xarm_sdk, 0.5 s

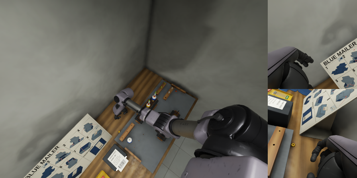R 439 -237 74, -22 -6 -97, 44 89 -15, 13, tips 16 27 109, 23 66 110, 5 44 74, -11 40 66, -27 38 60. L 450 340 395, 0 0 -100, -100 0 0, 96, tips 15 12 123, 26 -105 124, 5 -106 125, -16 -106 122, -40 -102 103. Base. Head -54 60. Camera 199 -54 987, 29 -40 -87, -81 -58 0
right.set_servo_cartesian([438.9, -236.6, 73.9, -171.2, -10.0, 152.2])
right.set_gripper_position(117)
right.move_thumb(15.7, 26.6, 108.6)
right.move_index(22.6, 65.9, 109.6)
right.move_middle(5.0, 43.6, 74.2)
right.move_ring(-11.3, 40.1, 65.8)
right.move_little(-27.0, 37.5, 59.5)
left.set_servo_cartesian([449.8, 339.8, 395.3, -180.0, 0.0, -90.0])
left.set_gripper_position(850)
left.move_thumb(15.0, 12.0, 123.1)
left.move_index(25.9, -105.4, 124.4)
left.move_middle(5.0, -106.2, 125.3)
left.move_ring(-16.1, -106.3, 121.7)
left.move_little(-39.7, -102.0, 103.2)
base.move(0.0, 0.0, 0.0)
head.move(-54.3, 60.3)

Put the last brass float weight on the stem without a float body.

right.set_servo_cartesian([406.8, -165.6, 35.5, -176.2, -9.4, 169.1])
right.move_thumb(15.8, 26.5, 108.6)
right.move_index(22.4, 66.0, 109.5)
right.move_middle(5.0, 43.6, 73.6)
right.move_ring(-11.4, 40.0, 65.6)
right.move_little(-27.0, 37.5, 59.6)
left.set_servo_cartesian([449.5, 340.0, 395.6, -180.0, 0.0, -90.0])
left.move_thumb(15.0, 11.9, 123.1)
